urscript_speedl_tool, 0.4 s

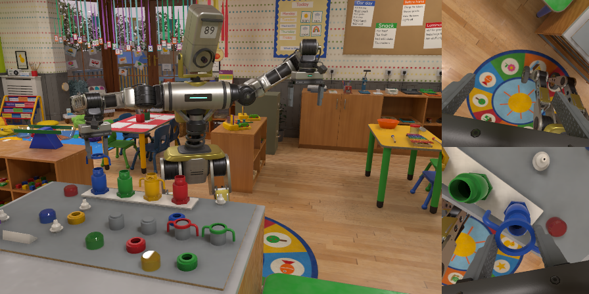R -476 392 1291, 0 100 -1, -84 0 -55, 52. L 329 201 1356, 0 100 0, -98 0 -21, 110. Base. Camera 571, 0 27 96, 100 0 0

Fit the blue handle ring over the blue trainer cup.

speedl(in_tool([-0.021, 0.003, 0.102, 0.00, 0.00, 0.00]), a=5) # right
rq_move(145) # right
speedl(in_tool([0.000, 0.000, 0.000, 0.00, 0.00, 0.00]), a=5) # left
rq_move(0) # left
set_base([0.000, 0.000, 0.000])
